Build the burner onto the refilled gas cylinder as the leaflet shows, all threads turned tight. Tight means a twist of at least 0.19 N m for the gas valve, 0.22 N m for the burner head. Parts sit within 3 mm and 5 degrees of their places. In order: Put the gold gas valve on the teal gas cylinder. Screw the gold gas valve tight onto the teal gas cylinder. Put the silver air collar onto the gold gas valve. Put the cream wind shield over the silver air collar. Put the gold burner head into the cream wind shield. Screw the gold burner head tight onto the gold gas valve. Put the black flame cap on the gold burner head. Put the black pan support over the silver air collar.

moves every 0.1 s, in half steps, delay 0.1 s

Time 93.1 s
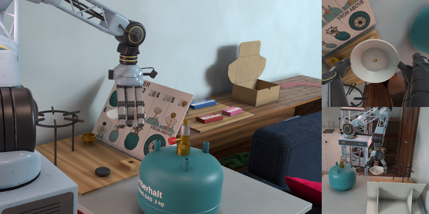C517 R478624625500600501526501403130t500420676i530606672m500572679r470596676e394510559

R566436407497482500500i500496502e531440459
R565434408499484498500e534440459
R566434410500484500500i500495502e535442458
R565434408497484500500
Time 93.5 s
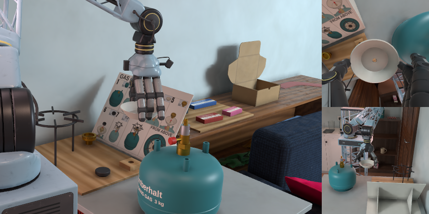C517 R491611607500600501538501407130t500420676i530601674m500572679r470595676e401497550

R565436408497484500500i500497501
R565436408497484500500i500496502
R566438407497484500500e539456455
R567442409499486498500e538462458
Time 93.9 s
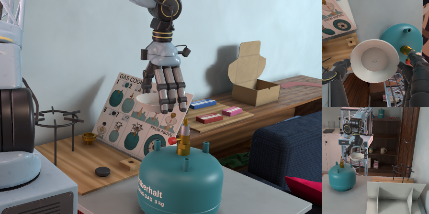C517 R504597588500600501549501413130t500420676i530597675m500572679r470595676e409485540

R566452407500488500500e540466460
R565462406498490501500
R558484419497492500500
R539514447497494500500
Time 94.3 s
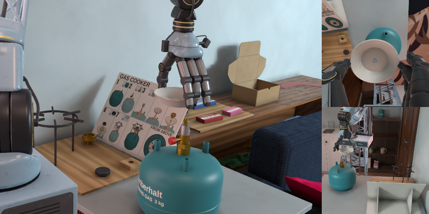C517 R518587569499600501557501418130t500420676i530594677m500572679r470595676e417477531

R520528471499496498500
R507520489
hold
R500498500
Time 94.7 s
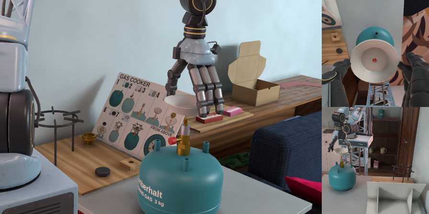C517 R524591561500600500559501419130t500420676i530594677m500572679r470595676e422476530

hold
hold
R497506500
R496516501
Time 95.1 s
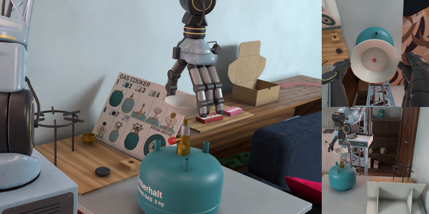C517 R524590561500600500559500419130t500420676i530594677m500572679r470595676e422476530

R498522501
R500522500
R500518500
R497512500
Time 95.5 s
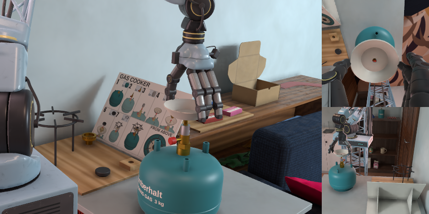C517 R524594561500600500559500419130t500420676i530594677m500572679r470595676e422477532

R500510500
R500512500
R500512500
R500512500
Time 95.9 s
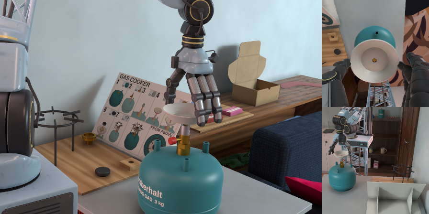C517 R523597561500600500559500419130t500420676i530594677m500572679r470595676e423478533

R502512499
R502512499
R500510500
R499510498
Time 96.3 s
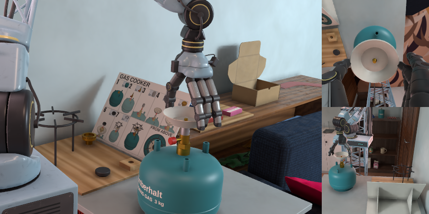C517 R524600561500600500559500419130t500420676i530594677m500572679r470595676e424479534

hold
R500502500
hold
Rt500512502m500486501
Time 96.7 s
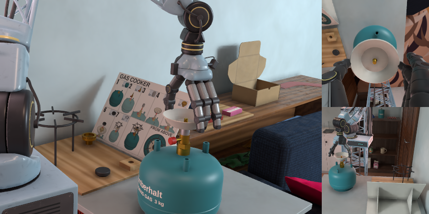C517 R523601561500600500559500419128t500420676i530594677m500571679r470595676e424479534

Rt500509502m500490501
Rt500503501m500497501
R502498499t500499500m500501500
R502496499t500499500m500501500
